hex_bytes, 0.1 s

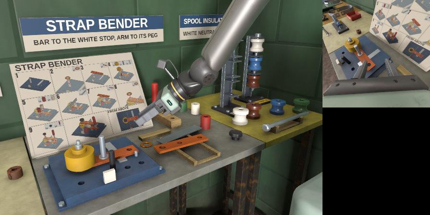R -62 279 708, -79 61 7, 8 0 100, 51. Camera 404, -1 33 94, 100 2 0

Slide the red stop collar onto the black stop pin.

76A8D576A795805844893
